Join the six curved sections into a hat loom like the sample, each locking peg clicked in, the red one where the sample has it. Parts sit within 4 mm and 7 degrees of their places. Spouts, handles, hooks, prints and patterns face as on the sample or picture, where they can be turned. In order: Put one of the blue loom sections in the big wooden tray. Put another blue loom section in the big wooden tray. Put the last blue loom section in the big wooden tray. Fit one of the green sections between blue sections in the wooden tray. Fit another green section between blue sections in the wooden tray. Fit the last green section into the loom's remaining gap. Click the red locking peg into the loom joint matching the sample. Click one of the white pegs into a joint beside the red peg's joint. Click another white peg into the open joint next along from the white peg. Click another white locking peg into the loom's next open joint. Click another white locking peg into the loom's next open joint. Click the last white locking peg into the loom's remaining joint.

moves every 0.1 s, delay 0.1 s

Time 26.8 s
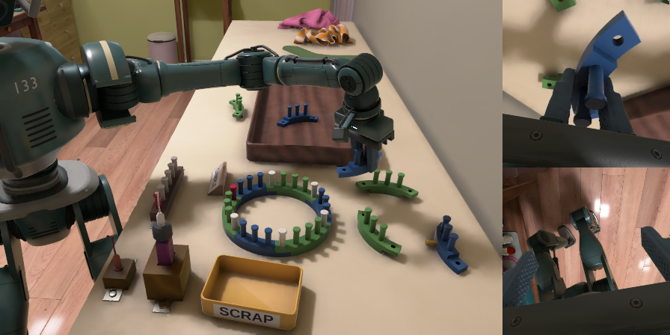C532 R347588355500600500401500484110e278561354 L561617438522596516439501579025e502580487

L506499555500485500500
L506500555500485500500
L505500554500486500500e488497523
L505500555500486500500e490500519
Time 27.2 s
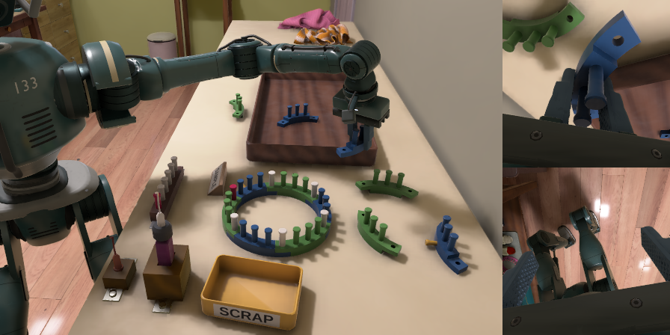C532 R347588355500600500401500484110e278561354 L564617462517596520423501564025e497577499

L506501554500486500500
L506501554501485500500
L505501555501485500500
L505500555500486499500
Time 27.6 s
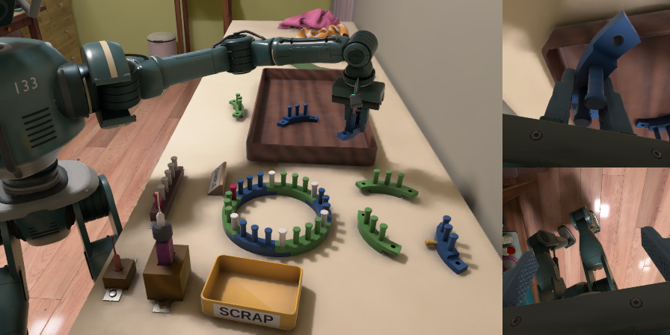C532 R347588355500600500401500484110e278561354 L566618485512597523411500546025e493576506

L505501553500486499500
L505505547500487500500
L504510538501490500500
L503518523501494500500
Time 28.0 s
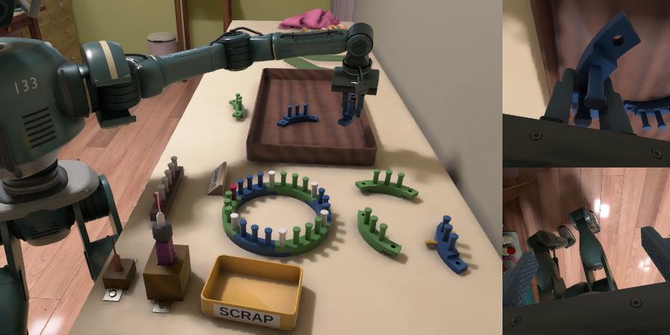C532 R347588355500600500401500484110e278561354 L569619507508597525404501527025e491575508

L501525510
L501530502
L500530500
L500526499
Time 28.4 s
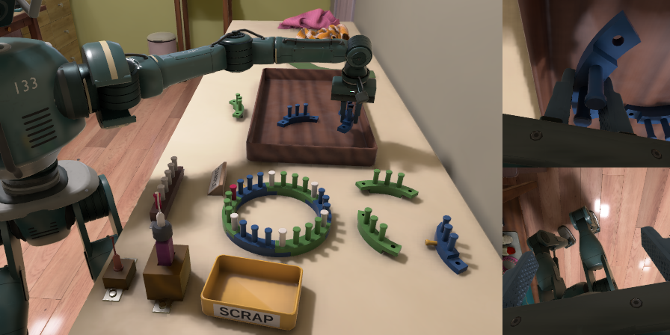C532 R347588355500600500401500484110e278561354 L570629513506596526402500522025e491576508

L500520499
L500511500
hold
hold
